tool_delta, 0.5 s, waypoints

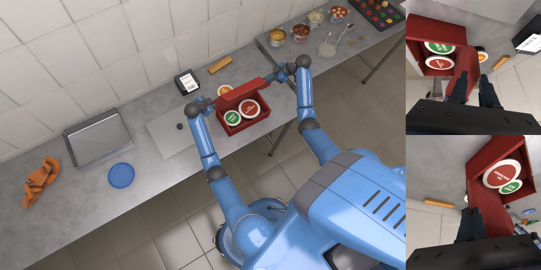R 312 1292 863, -65 76 6, -9 1 -100, 3. L 14 1291 722, 39 73 57, -63 -24 74, 26. Base. Camera 1496, -2 92 39, 100 2 0

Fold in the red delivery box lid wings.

R500503502509499511501 L494477502486507454491 B500500500
